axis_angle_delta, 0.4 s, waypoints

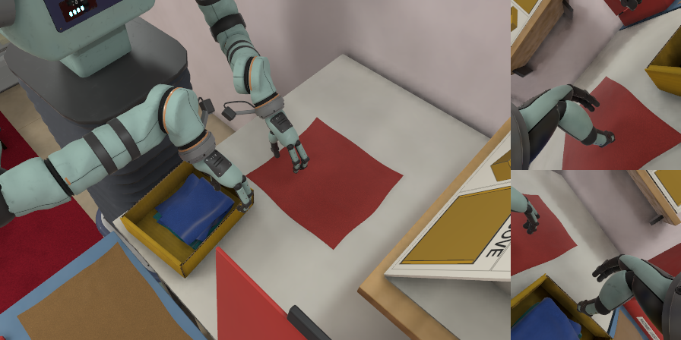R 461 -52 134, -1 -1 -100, 100 9 -1, 50, tips 13 8 105, 18 71 105, 3 70 105. L 458 126 61, 17 -2 -99, -98 10 -17, 50, tips 13 -8 104, 18 -70 106, 3 -71 105. Base. Camera 773 -317 780, -40 43 -81, 74 67 -1

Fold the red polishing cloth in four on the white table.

right position: 4.0 9.5 -4.8; rotation: 0.05 -0.08 -1.00 4.8; gripper: 5.0; thumb: 0.0 0.0 0.0; index: 0.0 0.0 0.0; middle: 0.0 0.0 0.0
left position: 5.5 10.6 -0.9; rotation: 0.10 0.96 0.25 7.6; gripper: 5.1; thumb: 0.1 0.1 0.0; index: 0.0 0.0 0.0; middle: 0.0 0.0 0.0
base: 0.0 0.0 0.0
